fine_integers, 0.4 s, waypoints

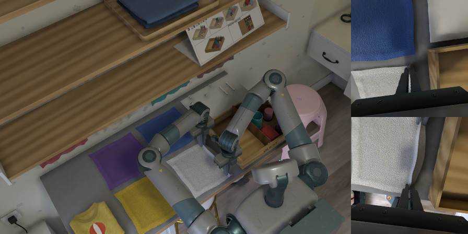R 369 -44 16, 0 1 -100, 0 -100 -1, 7. L 575 -49 16, 0 0 -100, 0 -100 0, 6. Base. Camera -320 573 1588, 55 -30 -78, -57 -82 -8
36934,-4379,1569,-31358,34,-22,671,57469,-4854,1555,-31405,-10,-1,649,0,0,0

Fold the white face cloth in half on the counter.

37016,-3771,2930,-31765,43,60,734,57513,-4151,2800,-31809,-6,74,714,8,12,1
